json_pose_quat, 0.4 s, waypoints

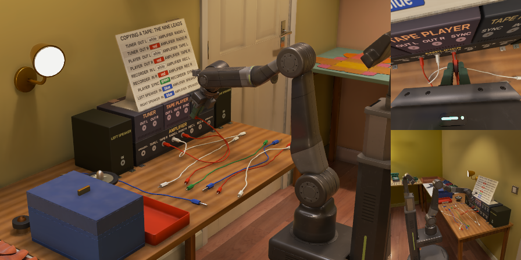R 626 -57 943, 52 -5 -85, -8 -100 0, 11. Base. Camera -775 1728 1738, 58 -74 -35, -79 -62 -1
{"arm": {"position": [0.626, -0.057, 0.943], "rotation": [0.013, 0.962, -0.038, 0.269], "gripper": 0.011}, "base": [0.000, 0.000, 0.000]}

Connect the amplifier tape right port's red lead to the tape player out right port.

{"arm": {"position": [0.639, -0.025, 0.953], "rotation": [-0.002, 0.962, 0.001, 0.273], "gripper": 0.000}}
